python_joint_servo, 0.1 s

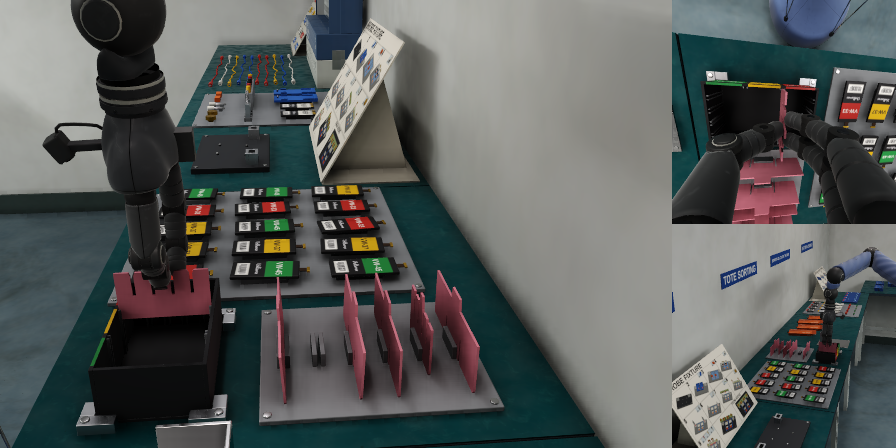R joints 128 69 -124 136 -74 11 75, 527 -355 106, 3 14 -99, 17 97 14, 0, tips 0 -11 176, 15 9 178, -15 9 178. Torso joints 592. Camera 535 -1006 416, 25 89 -39, 96 -27 0
arm.servo_j([2.227, 1.197, -2.171, 2.370, -1.288, 0.196, 1.316])
arm.gripper.move(0.000)
arm.move_thumb(0.000, -0.011, 0.176)
arm.move_index(0.015, 0.009, 0.178)
arm.move_middle(-0.015, 0.009, 0.178)
torso.move(0.592)

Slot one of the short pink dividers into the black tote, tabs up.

arm.servo_j([2.211, 1.190, -2.214, 2.365, -1.250, 0.155, 1.308])
arm.move_thumb(0.000, 0.003, 0.170)
arm.move_index(0.015, -0.002, 0.174)
arm.move_middle(-0.015, -0.002, 0.174)
torso.move(0.591)
